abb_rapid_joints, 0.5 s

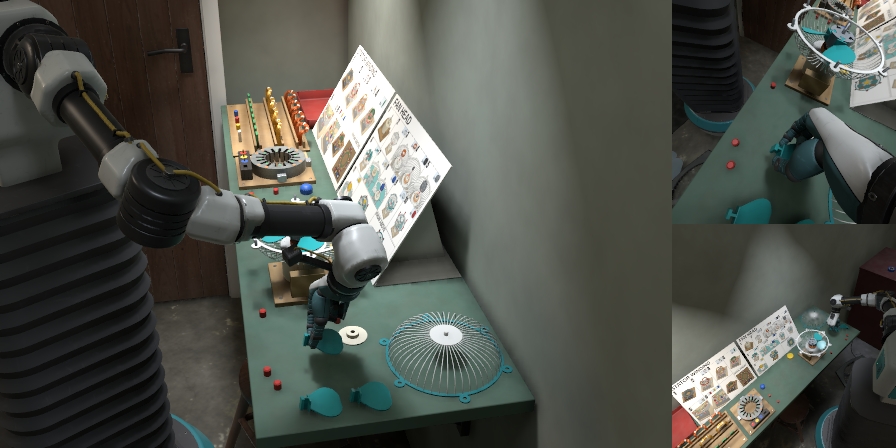R joints -15 71 82 103 -77 -69, 250 -530 64, -35 -3 -94, 49 85 -21, 8, tips 15 30 124, 15 62 125, 7 44 63, -10 41 56, -22 41 51. Torso joints 439. Base. Camera -338 -1302 848, 55 67 -50, 77 -64 -1
MoveAbsJ [-15.5,71.1,81.8,102.9,-76.9,-69.2], vmax, fine, tool0;
g_MoveTo 7.9;
Set_thumb [15.1,30.3,124.0];
Set_index [15.3,62.4,125.0];
Set_middle [6.7,44.1,63.0];
Set_ring [-10.0,41.4,56.4];
Set_little [-21.7,41.3,51.4];
Set_torso [438.7];
Set_base [0.0,0.0,0.0];

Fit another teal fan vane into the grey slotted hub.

MoveAbsJ [-6.1,72.8,94.9,98.3,-77.3,-48.2], vmax, fine, tool0;
g_MoveTo 0.0;
Set_thumb [15.8,40.9,121.1];
Set_index [17.3,52.9,122.2];
Set_middle [6.7,44.9,62.7];
Set_ring [-10.4,42.8,55.6];
Set_little [-21.5,41.7,51.2];
Set_base [0.1,0.1,0.0];
